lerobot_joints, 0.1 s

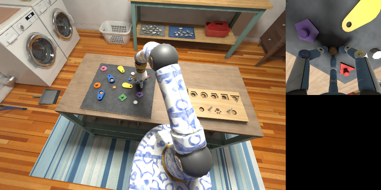R joints -26 54 0 82 1 44 13, 552 239 35, 0 1 -100, 98 20 0, 35, tips 0 -26 146, 22 13 147, -22 13 147. Torso joints 543. Base. Camera 8 159 777, 52 6 -85, 12 -99 0
{"j1.pos": -26.0, "j2.pos": 54.4, "j3.pos": -0.4, "j4.pos": 81.6, "j5.pos": 0.9, "j6.pos": 43.7, "j7.pos": 13.4, "grip.pos": 25, "thumb_x.pos": 0.0, "thumb_y.pos": -25.5, "thumb_z.pos": 146.5, "index_x.pos": 21.8, "index_y.pos": 12.8, "index_z.pos": 146.7, "middle_x.pos": -22.3, "middle_y.pos": 12.6, "middle_z.pos": 146.9, "t1.pos": 542.9, "forward.pos": 0.0, "left.pos": 0.0, "turn_left.pos": 0.0}

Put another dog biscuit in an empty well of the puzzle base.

{"j1.pos": -26.0, "j2.pos": 55.3, "j3.pos": -0.4, "j4.pos": 81.6, "j5.pos": 0.9, "j6.pos": 42.7, "j7.pos": 13.3, "grip.pos": 25, "thumb_x.pos": 0.0, "thumb_y.pos": -25.1, "thumb_z.pos": 147.2, "index_x.pos": 22.5, "index_y.pos": 12.7, "index_z.pos": 146.7, "middle_x.pos": -22.5, "middle_y.pos": 12.6, "middle_z.pos": 146.9, "t1.pos": 543.0, "forward.pos": 0.0, "left.pos": 0.0, "turn_left.pos": 0.0}
